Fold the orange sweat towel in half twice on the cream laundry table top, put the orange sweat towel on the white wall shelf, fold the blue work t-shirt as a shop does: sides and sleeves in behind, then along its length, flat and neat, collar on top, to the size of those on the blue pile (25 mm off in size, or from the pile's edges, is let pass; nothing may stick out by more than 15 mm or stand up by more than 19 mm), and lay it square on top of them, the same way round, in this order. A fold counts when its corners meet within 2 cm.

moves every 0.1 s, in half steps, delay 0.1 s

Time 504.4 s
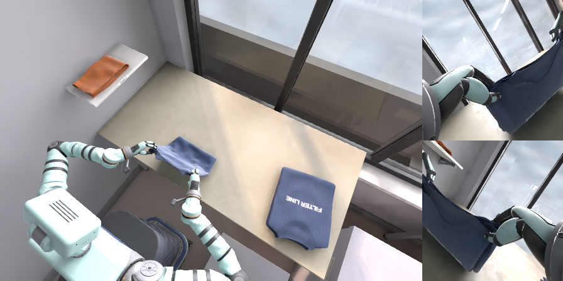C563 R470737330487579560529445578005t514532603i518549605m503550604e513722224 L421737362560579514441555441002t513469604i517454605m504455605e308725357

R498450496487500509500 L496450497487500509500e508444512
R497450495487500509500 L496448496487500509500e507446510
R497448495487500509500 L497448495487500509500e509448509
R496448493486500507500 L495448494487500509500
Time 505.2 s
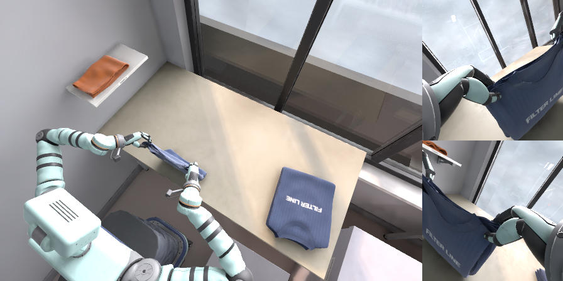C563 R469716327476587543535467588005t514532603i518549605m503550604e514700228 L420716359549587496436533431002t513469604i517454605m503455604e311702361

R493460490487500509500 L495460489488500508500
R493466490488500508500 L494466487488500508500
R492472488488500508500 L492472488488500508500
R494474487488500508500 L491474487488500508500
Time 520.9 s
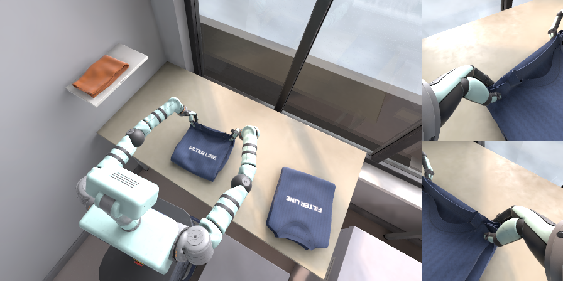C563 R520779397443580482523537590005t514532604i518548604m503549604e524725312 L466779422522580444444463426002t512469604i517454605m503455604e398724371

hold
hold
hold
R497496495
L495494494
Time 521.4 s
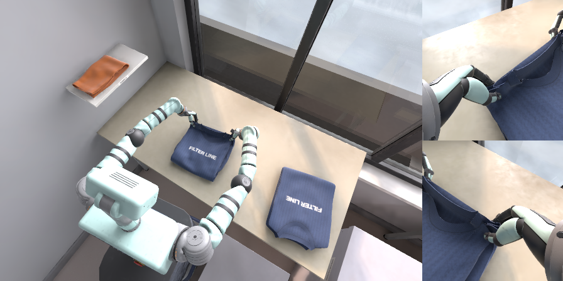C563 R520779397444581482523536590005t514532604i518548604m503549604e524725311 L466779422522580444444464426002t512469604i517454605m503455604e398724371

hold
hold
R497496495
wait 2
R498496496502500499500t500510496i500494498m500498499 L497496495502500499500t502487495i501508497m500502499
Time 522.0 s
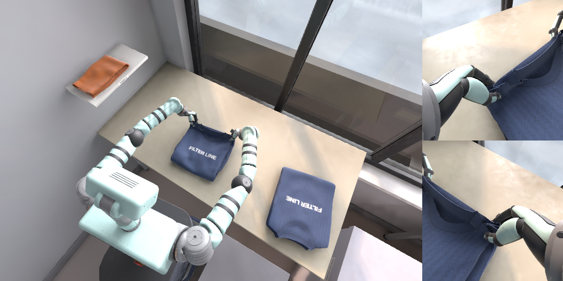C563 R520779397444581482523536590005t514532604i518548604m503549604e524726311 L465779422522580444444464426002t512469604i517454605m503455604e397725371

R499496498505500497500t500502499i500499500m500501500 L499496498505500497500t501495498i501502499m500498500
R500496500507500496500t499494501i500505501m500505501 L500496500507500496500t500503500i501495500m500493501
R498494501507500496500i500504501m500503501 L500496500507500496500t500502500i500496500m500496500
R499494503507500496500t499491501i500507500m500506501 L500496500507500496500t500507500i500492500m500492500
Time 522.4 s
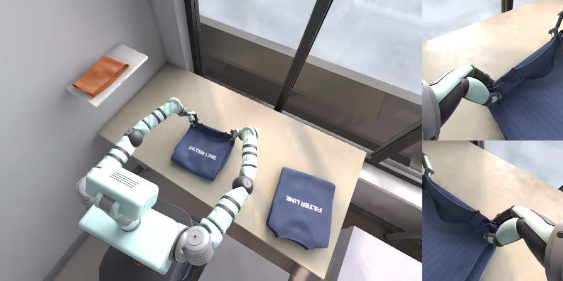C563 R520779397445582485524532592011t513528604i518552605m503552605e526726310 L466779423523582448443467424007t513471604i518451605m503451605e395726372

R501494502507500496500t499496500i500503500m500502500 L501496502507500496500t500504500i500496500m500497500
R499494503507500496500t500495500i500505500m500505500 L501494502507500496500t500506500i500494500m500494500
R500494504509500496500t500499500i500501500m500501500 L503494501509500496500t500503500i500498500m500497500
R500496504509500496500t500496500i500504500m500505500 L501494502509500496500t500505500i500495500m500494500
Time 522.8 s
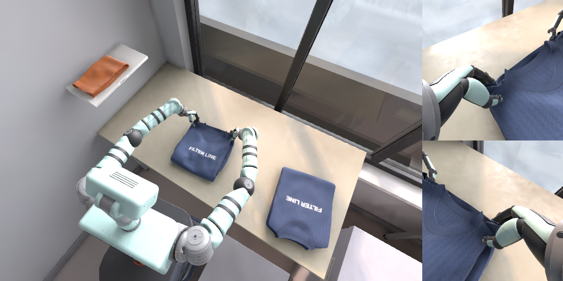C563 R520779399447584489525528593021t512522605i518556605m503556605e527727309 L467779424525584451443472423017t513476604i518445605m503446605e394726372

R499496503507500496500t500498500i500501500m500502500 L502494504507500496500t500503500i500498500m500497500
R501494502507500496500t500495500i500505500m500505500 L502494504507498496500t500505500i500495500m500495500
R502492504508500498500t500499500i500501500m500501500 L504494503507498496500t500503500i500498500m500498500
R500492504508500498500t500495500i500505500m500505500 L504494503507500496500t500505500i500495500m500495500
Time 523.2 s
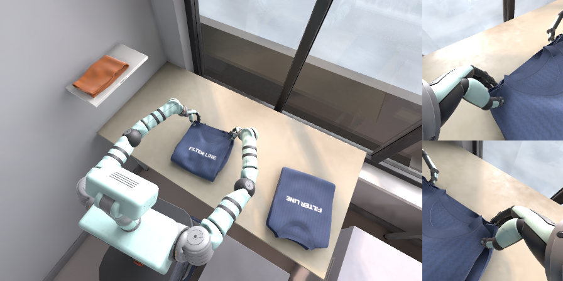C563 R521778401450586494525521594028t512519605i518560605m503560605e527727308 L468779426527586457442478421027t513480604i518441605m503441605e393727372

R500494504507500496500t500498500i500501500m500501500 L502492504507500496500t500503500i500498500m500498500
R501494506507500496500t500494500i500505500m500505500 L502492504507500496500t500506500i500495500m500495500
R500492504507500496500t500499500i500501500m500501500 L502492504507500496500t500502500i500498500m500498500
R500484500509500496500t500496500i500504500m500504500 L500484500509500496500t500504500i500496500m500496500
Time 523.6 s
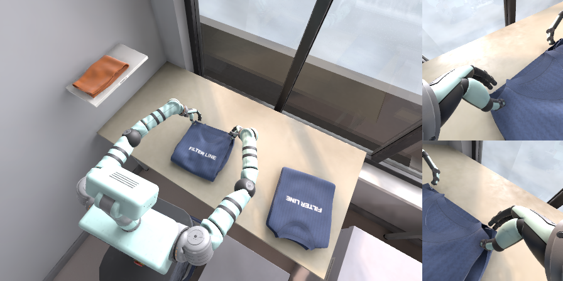C563 R522778403452587499525516595036t512515605i518563606m503564605e527728308 L469778428529587461442484420036t513485604i518437605m503436605e393727372

R499476494509500496500 L495476494509500496500
R499468489509502496500 L491468491509500496500
R498462487511500495500 L491464491511500495500
R498462487513500496500 L491462491513500494500
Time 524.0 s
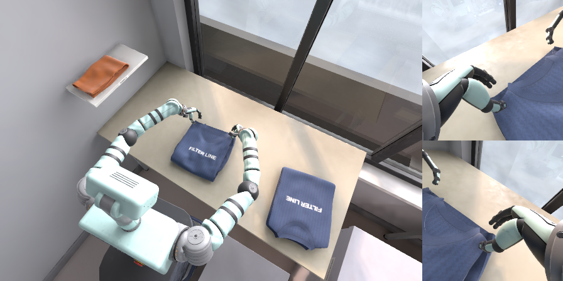C563 R522774403455589505526508596043t512512605i518567606m503567605e532727304 L469774428532589467442491419043t512488604i518433605m503433605e387727374

R499464489513500496500 L491462491513500494500
R500466491509500496500e516486488 L492466493509500496500
R498472492507500496500e512486492 L493472495507500496500e485488505
R497482495 L496482496505500497500
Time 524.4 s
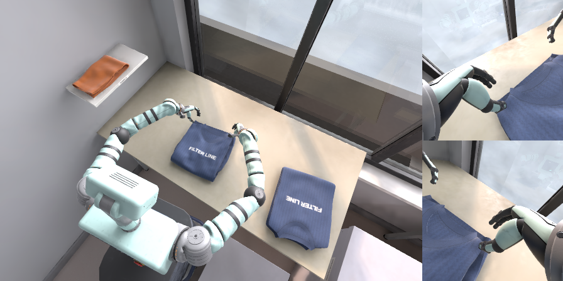C563 R523766401459590513527499596043t512511605i518567606m503568605e537725299 L467767427535590476442501419043t512489604i518433605m503432605e378725375

hold
R499496498
R499496498
R498496496502500499500
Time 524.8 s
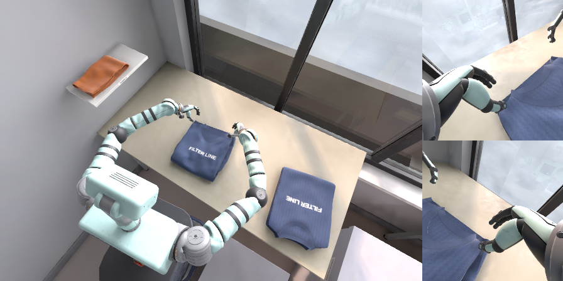C563 R523765401459590514527497596043t512511605i518567606m503568605e538724298 L467765427536590478442504419043t512489604i518433605m503432605e376724376

R498496496
L499496498
hold
hold
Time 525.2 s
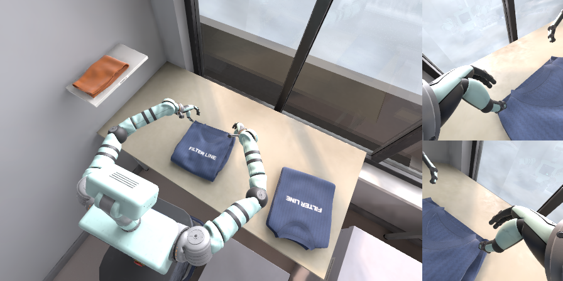C563 R523764401459590515527496596043t512511605i518567606m503568605e539724297 L467765427536590478442503419043t512489604i518433605m503432605e377724376

hold
Re492510506
Re485528505
Re480540505
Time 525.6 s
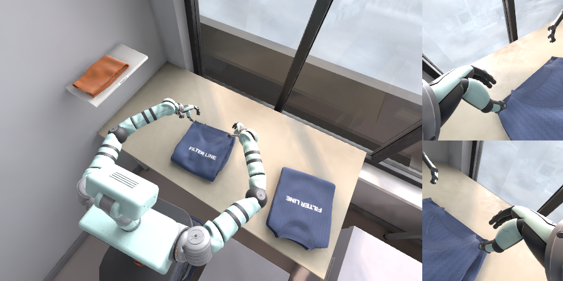C563 R523764401459590515526496596043t512511605i518567606m503568605e538724297 L467765428536590478442503419043t512489604i518433605m503432605e377724376

Re477544507
Re474544511
Re476534510
R498498496500500500500
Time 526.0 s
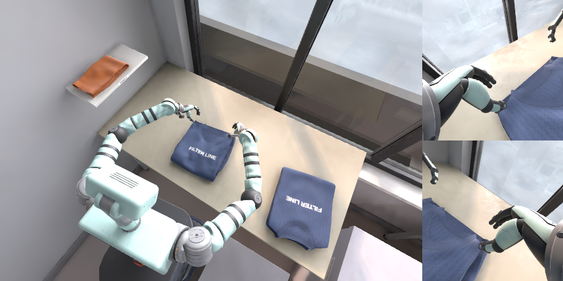C563 R523764401459590515526496596043t512511605i518567606m503568605e534733298 L467765428536590478442503419043t512489604i518433605m503432605e377724376

hold
hold
hold
R489496487499502498500 L499496494503508501500
R481496476497504495500 L501496488504516500500
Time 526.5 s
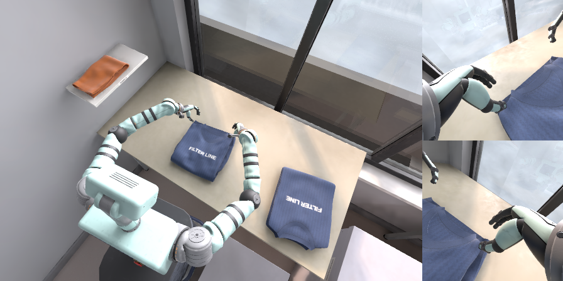C563 R523765401459590515526496596043t512511605i518567606m503568605e533735298 L467765428536590478442503419043t512489604i518433605m503432605e377724376

R479496470496504493500 L502496486507520501500
R478496469496504493500 L502496486507522501500
R477496467497506495500 L502496486507522501500
R474498466496506493500 L502498486508522503500
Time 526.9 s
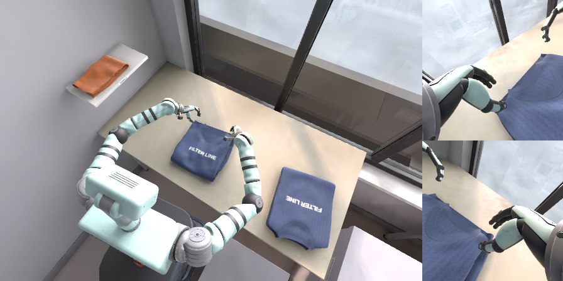C563 R519764395464592514530497595043t512511605i518567606m503568605e536737293 L468765425532592477431506428043t512489604i518433605m503432605e377725375

R476498465496506493500 L502498486508524503500
R473496464495506494500 L501496484508524503500
R472498462494506492500 L501496484508524503500
R472498462496506491500 L501498484510526502500
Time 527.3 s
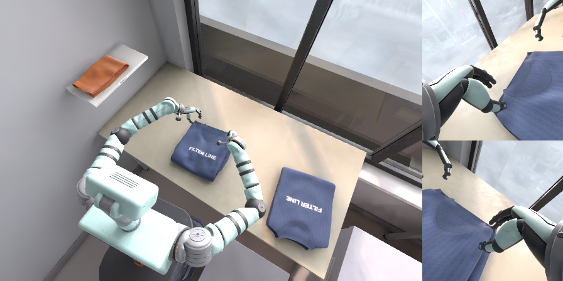C563 R513765388470594514534497594043t512511605i518567606m503568605e539738289 L468765423526594477419509443043t512489604i518433605m503432605e379726375

R472498462496506491500 L503498483510526502500
R471498461494506492500 L503498483508526503500
R471500459494506492500 L503496483508528503500
R470500461496508491500 L502498481510528502500
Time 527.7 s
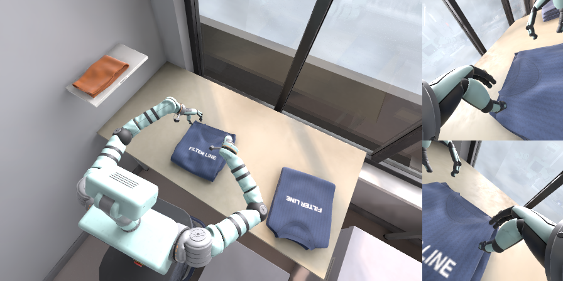C563 R508765379477597512539498592043t512511605i518567606m503568605e540738286 L469765420520596479409511461043t512489604i518433605m503432605e382727374

R469500460496508491500 L500498482510528502500
R467500456494506492500 L500498482510528502500
R466500454494506492500 L502498481510526502500
R466502454494506492500 L502500481508526503500
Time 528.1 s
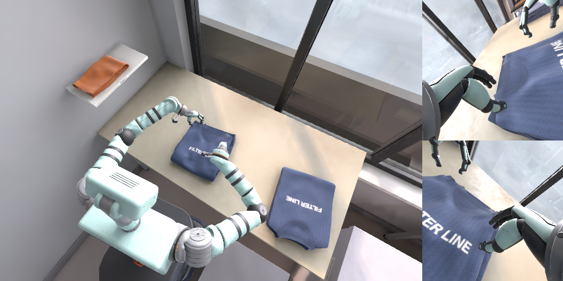C563 R501766370484598510544498590043t512511605i518567606m503568605e541739285 L469766416514597483402511483044t512489604i518433605m503432605e385727374

R466502454496506491500 L504500480508528503500
R467504456496508491500 L502500481511528504500
R469506460494508492500 L502502481511526504500
R471506465494506492500 L501502484508526503500
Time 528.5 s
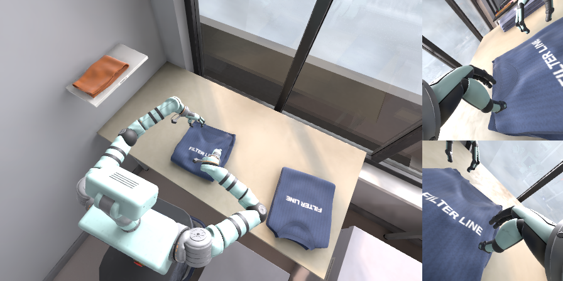C563 R494767360491599508549497587043t512511605i518567606m503568605e540740285 L470766413509599487401510504044t512489604i518433605m503432605e388727373

R477506471494506492500 L501502484508526503500
R480508474494506492500 L501504484508524503500
R483512479496504493500 L499506485508522503500
R488516484497504495500 L500508487508522503500
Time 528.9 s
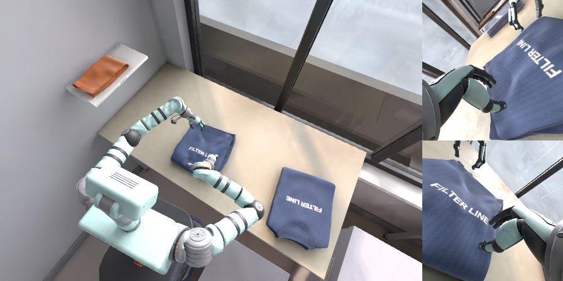C563 R490769353498600504553498585043t512511605i518567606m503568605e537741288 L470768410505600492403507524044t512489604i518433605m503432605e393726372

R491524487 L500514487507520501500
R492532488499502498500 L501524488505516502500
R493534490 L501542488505514502500
R495532494499502498500 L498552492504510500500
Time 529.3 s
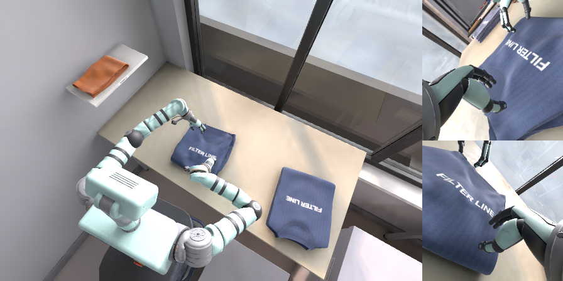C563 R488775351501600503555497583043t512511605i518567606m503568605e535745288 L471772408503600497408504539044t512489604i518433605m503432605e396727371

R496518496 L497534495503506501500
R496504497
hold
Rt501499500
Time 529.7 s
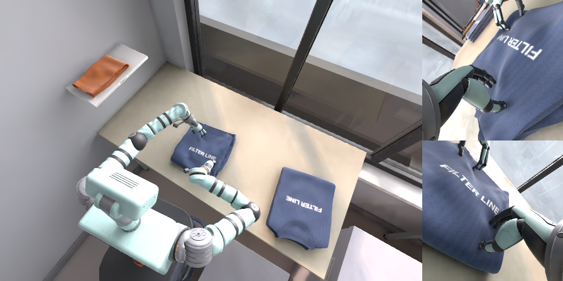C563 R487780350502600502556497583043t512511605i518567606m503568605e534747287 L471780407502600499410502544044t512489604i518433605m503432605e400729369

hold
L498496496
R500498500
hold
hold
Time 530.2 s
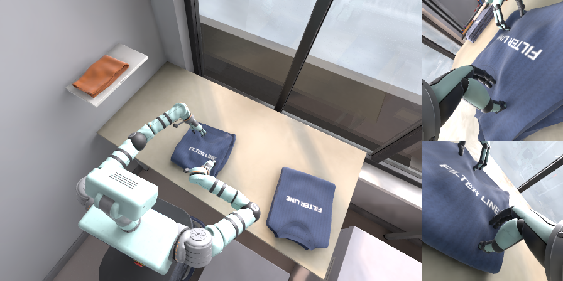C563 R487780350502600502556497583044t513511605i518567606m503568605e534747287 L471780407502600499410502544044t512489604i518433605m503432605e400729369

hold
L498498496
R497500499 L498500496
R497502499
R499502498 L496500496
R499502498
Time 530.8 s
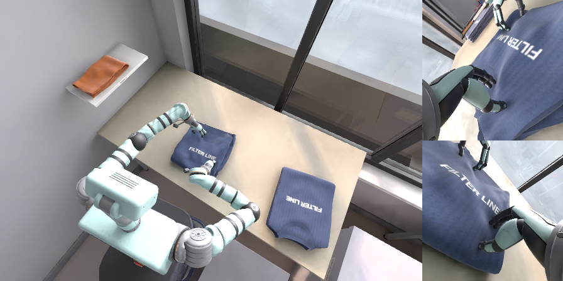C563 R487781350502600503556497583044t513511605i518567606m503568605e534747287 L471781407502600499410502544044t512489604i518433605m503432605e400729369

L496498497
R499500498m501500500 L498498496
R499500498 L498500496
R499500498
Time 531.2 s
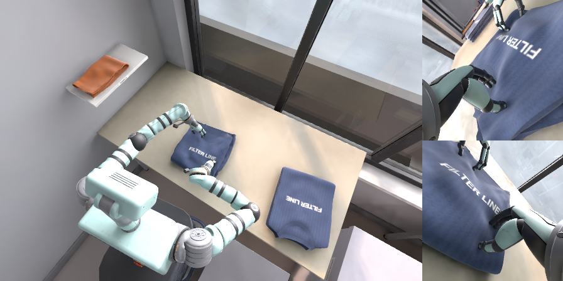C563 R487781350502600502556497583044t513511605i518567606m503568605e534748286 L471781407502600499410502544044t512489604i518433605m503432605e400730369

R497502499t500499499 L498500496
hold
Ri499500500 L496500497
R499502498
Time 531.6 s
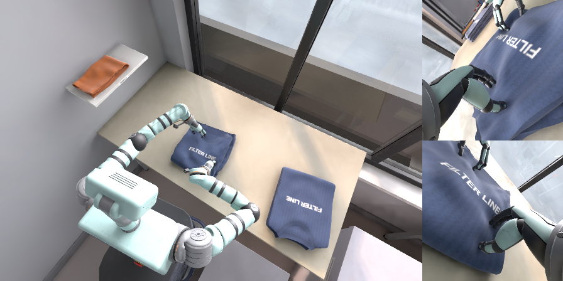C563 R487782350502600502556497583044t513511604i518567606m504568605e534748286 L471782407502600499410502544044t512489604i518433605m503432605e400730368

L498500496t501500501
Rt500500501m499500500
hold
Ri500501499
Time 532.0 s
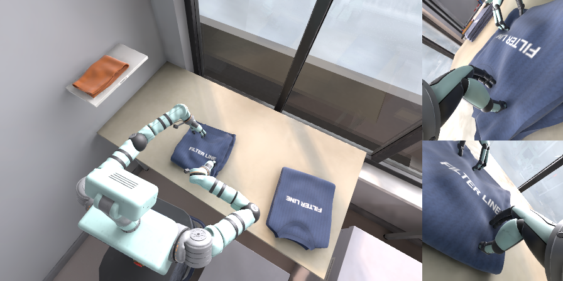C563 R487782350502600502556497583044t513511604i517567605m503567605e534748286 L471782407502600499410502544044t513489605i518433605m503432605e400730368

Lt500501500
hold
Ri501500500m500501500
L498500496
R499502498 L498502496
Ri500500501
L496502497
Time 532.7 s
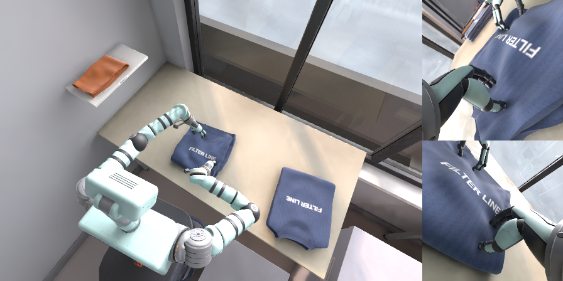C563 R487782350501600502556497583044t513511604i518568605m503568605e534748286 L471782407502600499410502544044t513489605i518433605m503432605e401730368

R497502499m501500501
R497504499
L499504498t500500499
R499502498500498500500 L496504497499498498500
R504504500500492500500 L491504496499494498500
